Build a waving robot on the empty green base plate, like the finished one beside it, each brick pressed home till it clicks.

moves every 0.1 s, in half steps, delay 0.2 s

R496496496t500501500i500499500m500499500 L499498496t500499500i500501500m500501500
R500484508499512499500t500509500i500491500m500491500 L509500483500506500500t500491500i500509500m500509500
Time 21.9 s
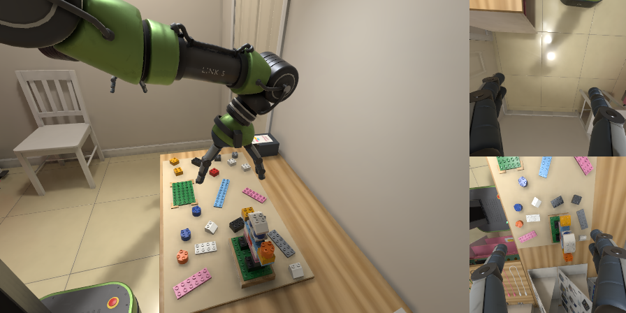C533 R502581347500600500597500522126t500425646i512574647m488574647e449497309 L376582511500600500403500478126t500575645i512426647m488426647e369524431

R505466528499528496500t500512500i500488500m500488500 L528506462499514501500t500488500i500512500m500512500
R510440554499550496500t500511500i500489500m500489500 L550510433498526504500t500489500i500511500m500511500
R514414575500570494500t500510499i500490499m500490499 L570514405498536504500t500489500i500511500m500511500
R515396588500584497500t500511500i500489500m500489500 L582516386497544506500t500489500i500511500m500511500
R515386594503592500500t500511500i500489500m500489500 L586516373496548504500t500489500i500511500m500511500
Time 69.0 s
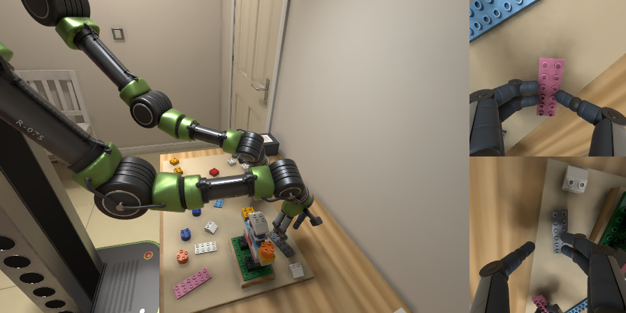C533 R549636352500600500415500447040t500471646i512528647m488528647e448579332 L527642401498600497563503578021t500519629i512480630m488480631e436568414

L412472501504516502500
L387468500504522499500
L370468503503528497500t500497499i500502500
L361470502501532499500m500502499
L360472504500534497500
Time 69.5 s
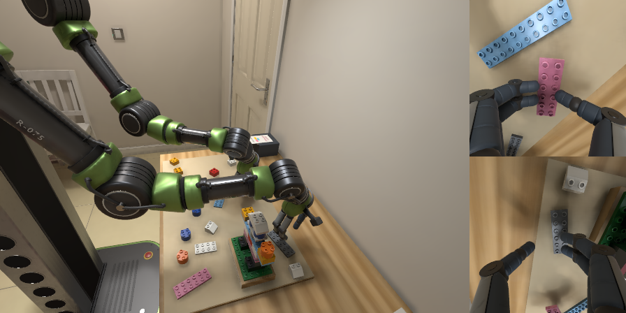C533 R549636352500600500415500447040t500471646i512528647m488528647e448579332 L512638401498600500571501571021t500519629i512480630m488480631e419581417

L357472504499536499500i500502499
L358474505499536499500
L357476504500538500500
L358478505500540500500
L360482504500540500500
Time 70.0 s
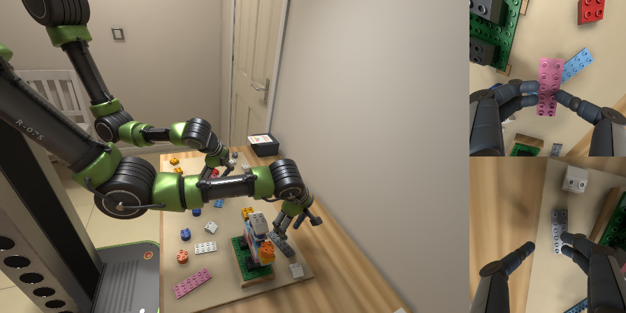C533 R549636352500600500415500447040t500471646i512528647m488528647e448579332 L485633402500600500585500552021t500518629i512480631m488480631e391591426

L367488505500540500500
L381498506500536500500
L416512505500526500500
L452522502
L479522501
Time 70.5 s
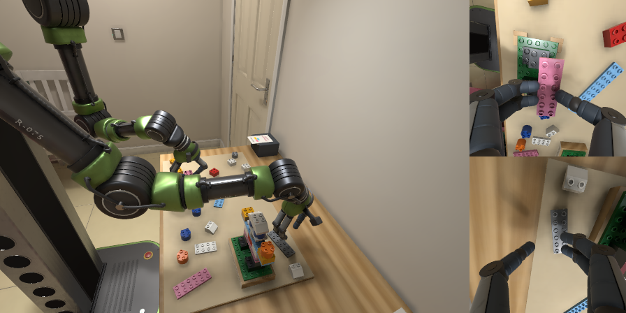C533 R549636352500600500415500447040t500471646i512528647m488528647e448579332 L461631403501600500596499529021t500518629i512480631m488480631e369593436

hold
hold
hold
hold
hold
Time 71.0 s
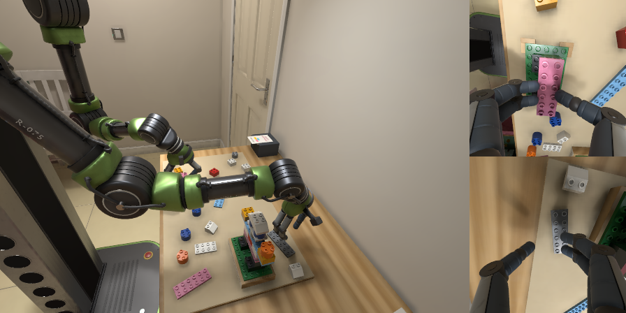C533 R549636352500600500415500447040t500471646i512528647m488528647e448579332 L459634403501600500596499527021t500518629i512480631m488480631e366593437

hold
L500500500
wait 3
L499502499
L500504497501500501500
L500508497
L500508500
L500510500
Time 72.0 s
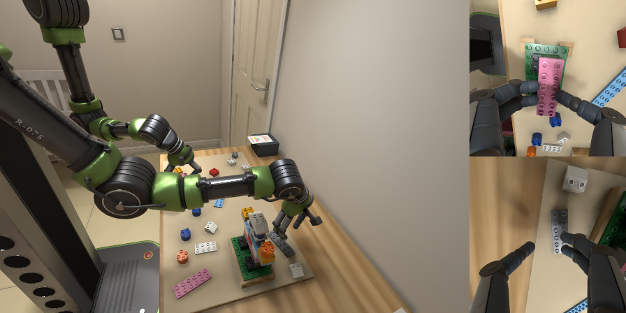C533 R549636352500600500415500447040t500471646i512528647m488528647e448579332 L459635402500600501596500527021t500518629i512480631m488480631e367593437

L499510501
L497512500499500501500
L497512500500500503500
hold
L497508500
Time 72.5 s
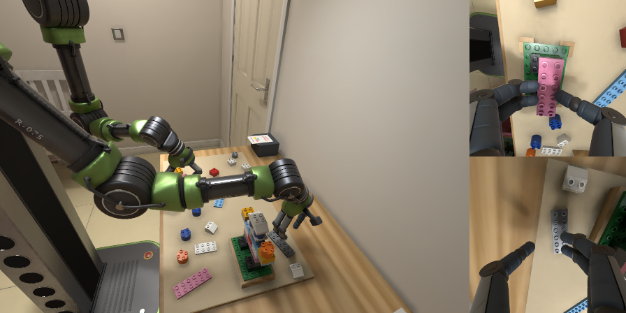C533 R549636352500600500415500447040t500471646i512528647m488528647e448579332 L459636402500600501596500527021t500518628i512480631m488480631e367593437

hold
hold
L497500500
L499496501
L500494500
hold
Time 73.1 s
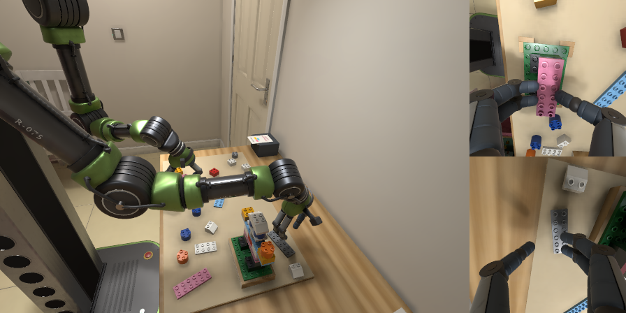C533 R549636352500600500415500447040t500471646i512528647m488528647e448579332 L459636402499600501596501527021t500518628i512480631m488480630e367593437

hold
L497498500
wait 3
L496498501499500496500
L493498501500500492500
Lm500501500
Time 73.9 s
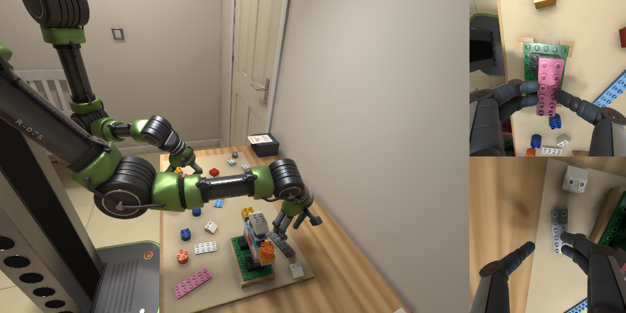C533 R549636352500600500415500447040t500471646i512528647m488528647e448579332 L460636402499600501596501527021t500518629i512480631m488480631e367593437

L496500501
L497504500500500497500
L497508500
L499512499499500501500
L499512501
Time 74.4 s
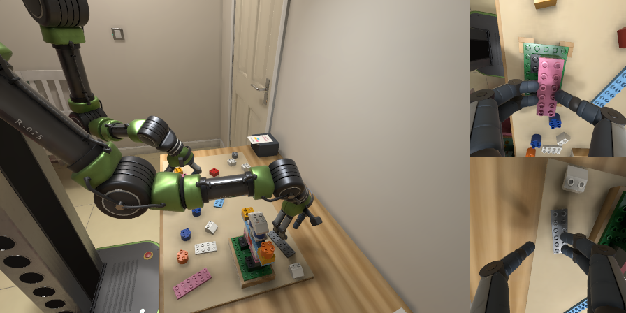C533 R549636352500600500415500447040t500471646i512528647m488528647e448579332 L459636403502600501596498527021t500518629i512480631m488480631e365593438

L497510500m500503499
L497508500
L497506500
hold
hold
L499502501t500499500i500501500m500501500
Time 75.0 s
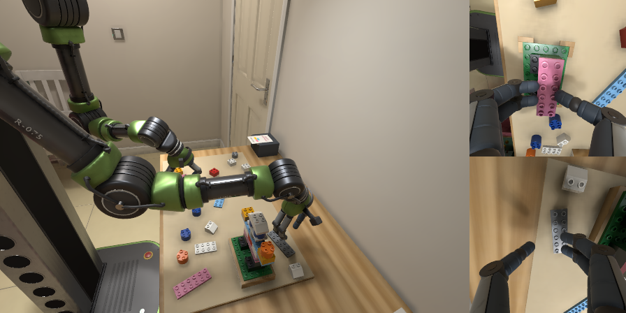C533 R549636352500600500415500447040t500471646i512528647m488528647e448579332 L459636403502600500596498527021t500518628i512480630m488480630e365593438

L499500501t500501500i500501500m500501500
L500498500t500502500i500498500m500498500
L500496500t500503500i500497500m500497500
L500486500t500504500i500495500m500495500
L501478501t500507500i500495500m500495500
L518480508t500506501
L536490512500500503500
L536508512t500502501
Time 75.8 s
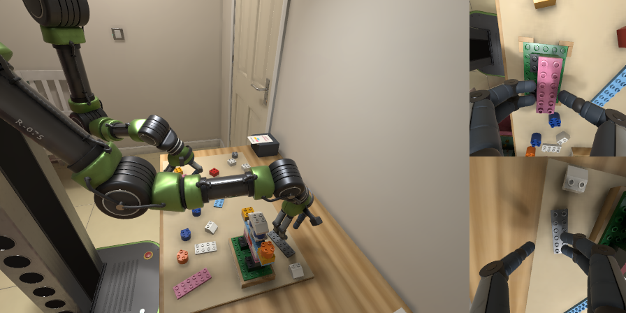C533 R549636352500600500415500447040t500471646i512528647m488528647e448579332 L460635403501600500596499527032t500524628i512475630m488475630e366593437

L524524508
L510538504
L501544501t500501500
L496542501
L497532503i500498503m500498503
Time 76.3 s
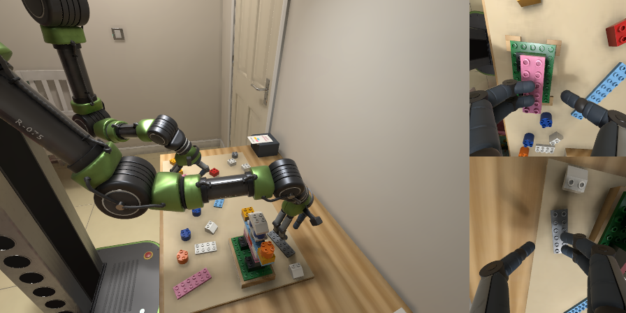C533 R549636352500600500415500447040t500471646i512528647m488528647e448579332 L465636404500600500596500527035t500527629i512474629m488474629e370593435

L497504503i500497505m500497505
L497478503i500496506m500496506
L497474503i500496507m500496507
L496478501i500496505m500496505
Li500499501m500499501
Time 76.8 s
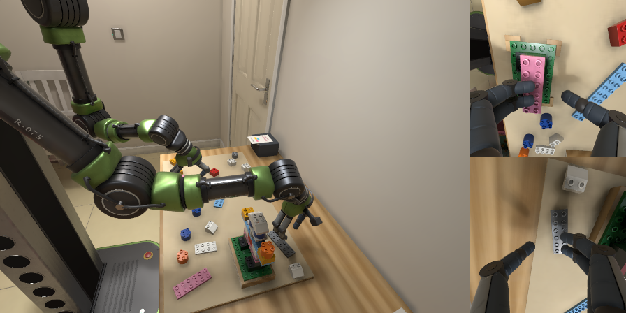C533 R549636352500600500415500447040t500471646i512528647m488528647e448579332 L465635404499600500596501527038t500528629i512473631m488473632e371593435

Li500502498m500502498
hold
hold
R500522500t500501500i500499500m500499500
R497544500t500506499i500495499m500495499 Lm500500499
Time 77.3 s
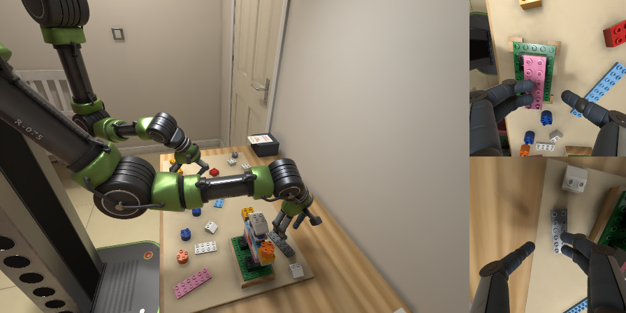C533 R549636352500600500415500447040t500471646i512528647m488528647e448579332 L465634404500600500596500527038t500528629i512473631m488473631e370593435

R497550500t500503500i500497500m500497500
R497540500t500507498i500494498m500494498 L497498500
Rt500499500i500501500m500499500
Ri500501500m500501500
R496502507t500497501m500502501
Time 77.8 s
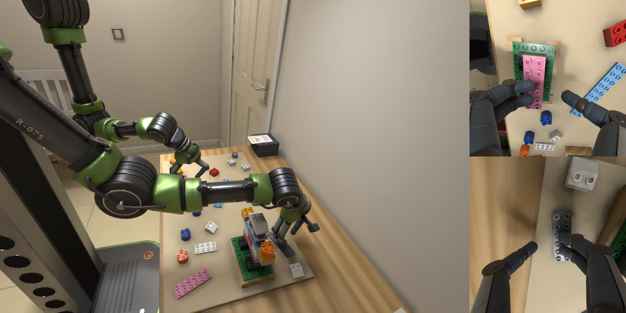C533 R549643352500600500415500447029t500477644i512523646m488523646e448579332 L465633404500600500596500527037t500528629i512473631m488473630e370593435

R492502518
R488500531i500501501
R486500544
R483500552
R483502558
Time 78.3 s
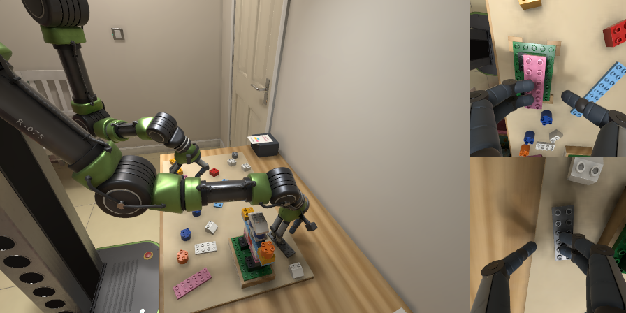C533 R548643354500600499415500447035t500474645i512526647m488526647e448579332 L465633404500600500596500527037t500528629i512473631m488473630e370593435

R482504559m500498500
R483504558i500498499
R485504551503500500500i500496499m500495499
R489502541i500495499m500498500
R491498525
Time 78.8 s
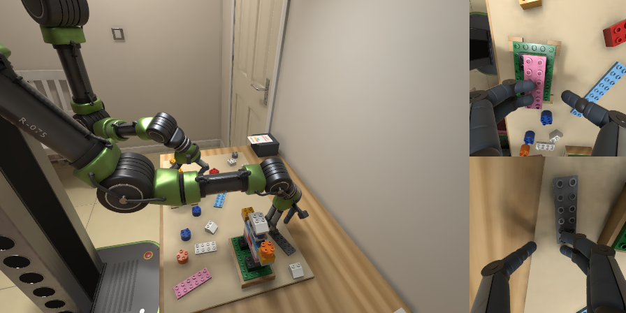C533 R545643365500600499415500447036t500474645i512527647m488526647e446579336 L465634404500600500596500527037t500528629i512473631m488473630e370593435

hold
R494494506
R497488503
R497466500
R499446499i500501500
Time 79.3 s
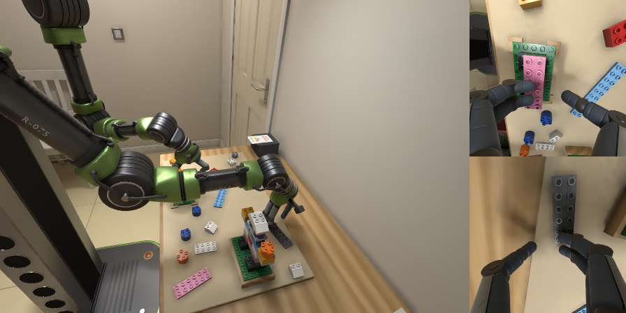C533 R544643369500600500415500447033t500474645i512524646m488525647e446580338 L465633404500600500596500527037t500528629i512473631m488473630e370593435

R499448499
hold
hold
hold
hold
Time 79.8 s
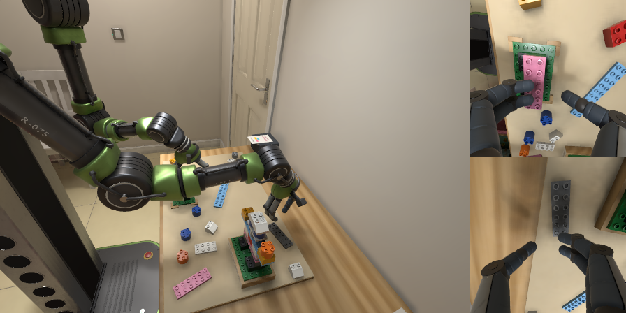C533 R544636369500600500415500447034t500474645i512524646m488525647e445580337 L465633404500600500596500527037t500528629i512473631m488473630e370593435

hold
Rt500498501i500503501m500503500
Rt500486504i500515504m500514503
Rt500471504i500527504m500528503
Rt500462500i500540500m500541500
Rt500466497i500536497m500536497
Rt500477496i500524496
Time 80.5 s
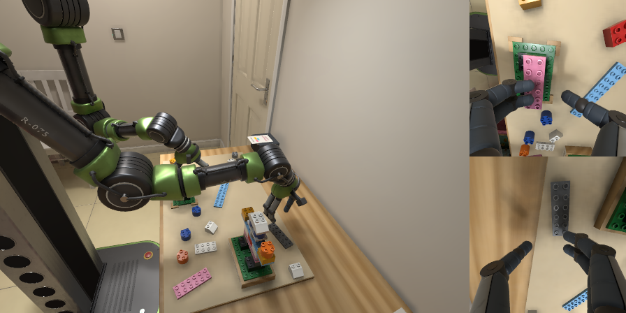C533 R544636369500600500415500447072t500454650i512543651m488544650e445580337 L465633404500600500596500527037t500528629i512473631m488473630e370593435

Rm500510497
hold
hold
R499496499t500508500i500492500m500492500 L499488501t500505500i500495499m500495500
R497496497t500512500i500489500m500488500 L503476506
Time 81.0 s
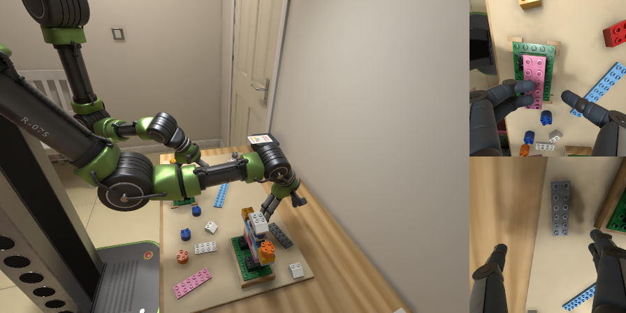C533 R544636369500600500415500447126t500425646i512573647m488573647e445580337 L465633404500600500596500527037t500528629i512473631m488473630e370593435

R496496496i500490499m500488500 L518470536501494501500i500495500
R494496494t500510499i500490499m500489499 L535474572501486501500t500502500
R494496494t500510500i500490500m500489500 L551484603503482503500m500499500
R494494494499502501500t500511500i500488500m500488500 L561494619501480501500
R494494494t500511500i500488500m500488499 L561502625501482501500
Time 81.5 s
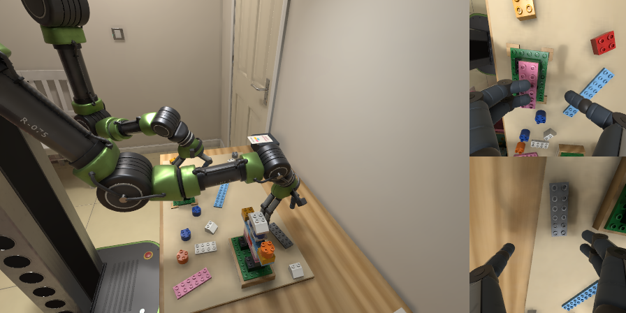C533 R544635368500600500415500447102t500439646i512559647m488557647e445580337 L468630410500600500595500531047t500533629i512468631m488469630e372593434

R495494491t500511499i500489498m500488495 L562506626501484501500
R495496491t500511495i500488493m500488490 L559508626501486501500
R495496491t500512490i500488487m500487486 L561508627501486499500
R493496493t500513485i500488486m500489489 L559510629501488499500
R493496493t500511488i500491490m500497493 L559512629500490497500
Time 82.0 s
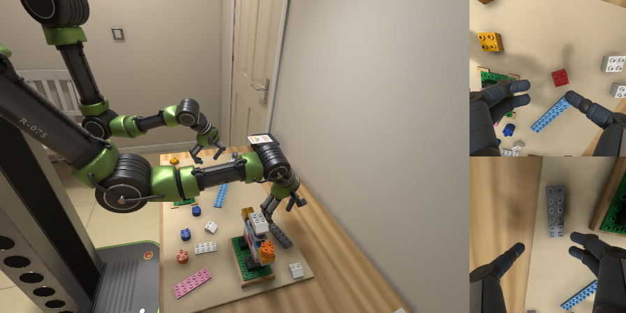C533 R543635367499600500415499448061t500459641i512538640m488535637e444581337 L481631436498600500591502542048t500533629i512468631m488468630e382593433

R493496493499502501500t500503493i500497495m500498497 L559512629500492497500
R493496493t500503498i500498499 L555512624500494497500
R493498493t500503498i500498499m500496499 L547508607500494497500
R493498493t500501499i500500501m500500501 L535506583
R493500493t500501500i500500501m500500501 L520502553
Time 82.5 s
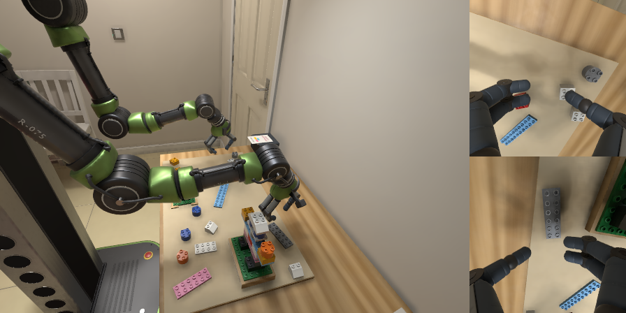C533 R542634365499600499414498449043t500469630i512529630m488529630e443581336 L493633461498600500588502547048t500533629i512468631m488468630e394591437

R492500491i500500501 L509500527
R492502491499502501500 L504498510500500497500
R493502493i500500499 L500498503
R493502493
R493502496
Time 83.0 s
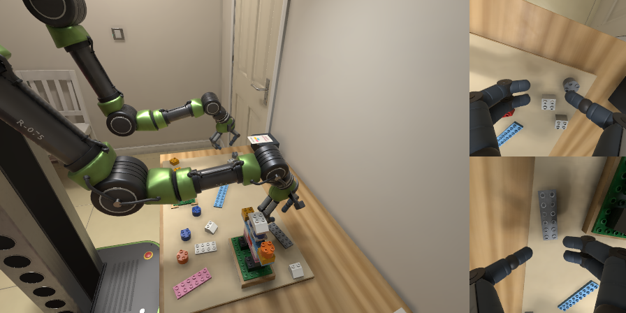C533 R541635364498600499414498449042t500470630i512529631m488529631e442582336 L496634467500600500588501548048t500533629i512468631m488468630e397590439

R493502496
R493504496499500501500
R493504496
R494508497
R496516498
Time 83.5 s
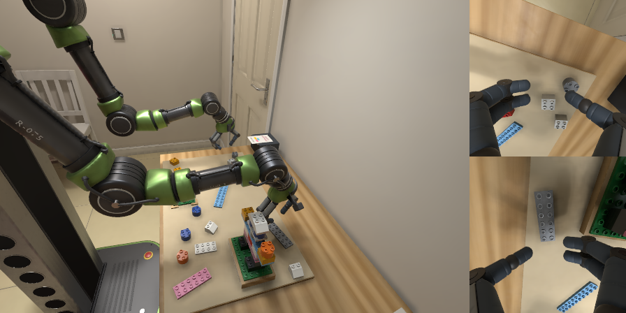C533 R540636363497600498414497449042t500470630i512529630m488529631e442582335 L496634467500600500588500548048t500533629i512468631m488468630e397590438

R497526497
R499524499
hold
hold
hold
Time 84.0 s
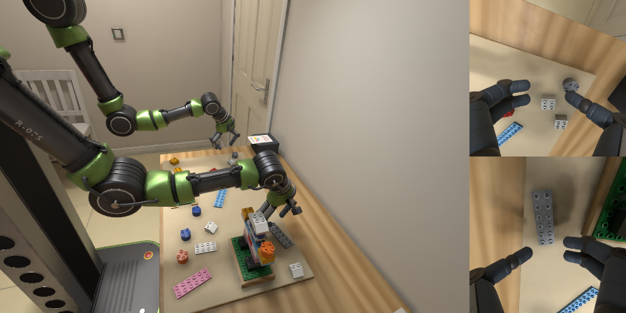C533 R539640363497600498414496449042t500470630i512529630m488529631e442582335 L496634467500600500588500548048t500533629i512468631m488468630e397590438

R497498500
hold
R497502500t500504500i500496500m500495500
R499524499t500505500i500495500
R499548499t500505500m500495500
R499554499t500505500i500495500m500495500
R499544499t500505500i500495500m500495500
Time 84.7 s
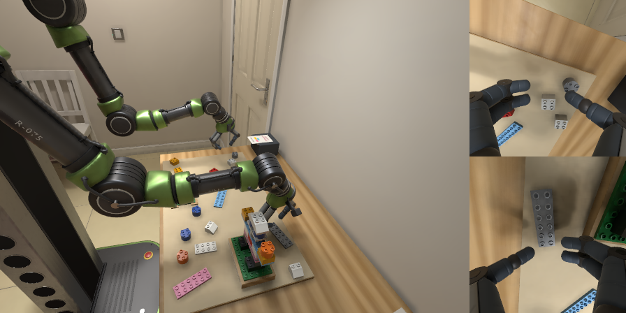C533 R539643363497600498414496449033t500474629i512525630m488525631e442582335 L496634467500600500588500548048t500533629i512468631m488468630e397590438

Rt500505500m500495500
R497510500t500505500i500495500m500495500
Rt500505500i500495501m500495500
R497502500t500505500m500498500
Rt500505500i500495500m500499499
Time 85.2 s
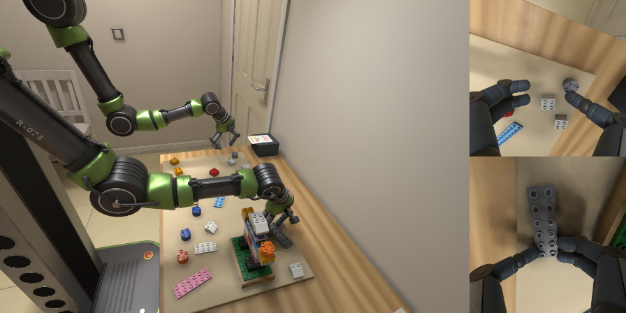C533 R540648363497600498414497449022t500480630i512519630m488520631e442582335 L496634467500600500588500548048t500533629i512468631m488468630e397590438

Rt500501499i500499499m500498498
Rt500503498i500497498m500495497
Rt500505496i500496497m500493497
R496500498t500507497i500495498
R497494500
R497476500t500507497
R497460500
R497460500
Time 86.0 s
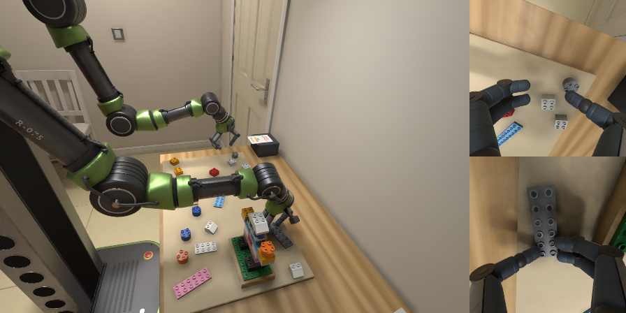C533 R540648363497600498414497449019t500482629i512517631m488519631e442582335 L496634467500600500588500548048t500533629i512468631m488468630e397590439

hold
hold
R499494499
hold
hold
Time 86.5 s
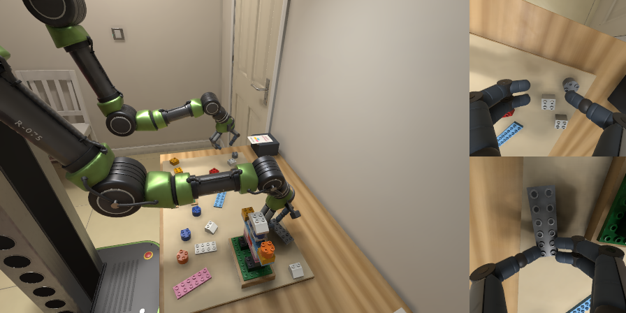C533 R540642363497600498414496449018t500482629i512517631m488517630e441582335 L496634467500600500588500548048t500533629i512468631m488468630e397590438

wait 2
R486490511500478503500t500505497m500496499
R471482522497452506500i500496498m500497499
R455478534493420507500t500504498
R447478540489396505500m500498499
R442480544484382501500t500503498i500497498
R444484545486374497500
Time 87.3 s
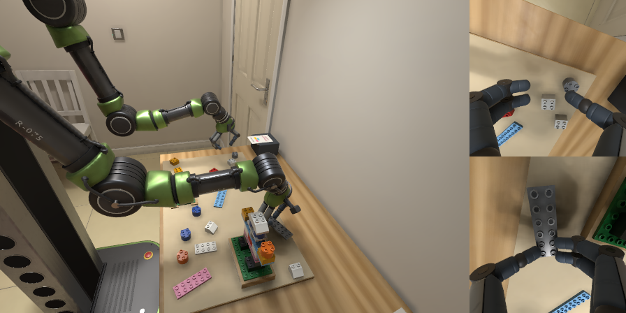C533 R536641365496600496425494434018t500482629i512517631m488517631e441582336 L496634467500600500588500548048t500533629i512468631m488468630e397590438

R445488544485372493500
R448492541486372488500t500503499i500497499
R450494540486372486500
R450496537486372483500
R452496537485372481500
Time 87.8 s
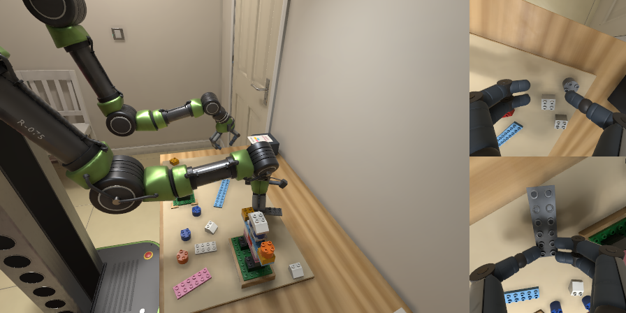C533 R525638374509598484504484401018t500482629i512517630m488517630e438583339 L496634467500600500588500548048t500533629i512468631m488468630e397590438

R451496536485372478500
R453496534485372478500
R453496534486372477500
R451498536485374478500
R451498536484374477500
